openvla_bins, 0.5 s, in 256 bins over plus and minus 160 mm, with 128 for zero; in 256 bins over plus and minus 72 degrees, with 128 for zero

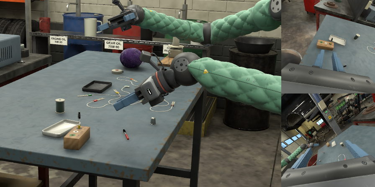R -106 -271 1782, -38 31 -87, -86 25 45, 110. L -55 29 1259, -84 44 31, 22 -24 94, 26. Camera 494, 3 -96 -27

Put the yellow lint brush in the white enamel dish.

128 128 128 128 128 128 255 88 140 151 126 135 116 61
